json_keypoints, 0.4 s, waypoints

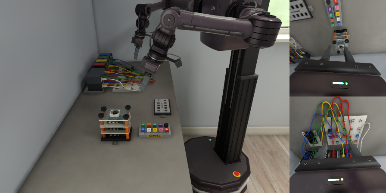R 477 -304 187, 24 -5 -97, 21 98 0, 70. L 555 293 249, 34 -17 -93, 47 88 1, 40. Base. Camera 732 1107 640, -19 -86 -47, -97 23 -3
{"right": {"points": [448.2, -298.6, 303.0, 467.2, -348.4, 186.3, 486.4, -260.1, 186.8]}, "left": {"points": [514.6, 314.0, 360.4, 569.1, 319.8, 249.5, 540.7, 266.7, 249.1]}, "base": [0.0, 0.0, 0.000]}

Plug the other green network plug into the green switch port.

{"done": true}
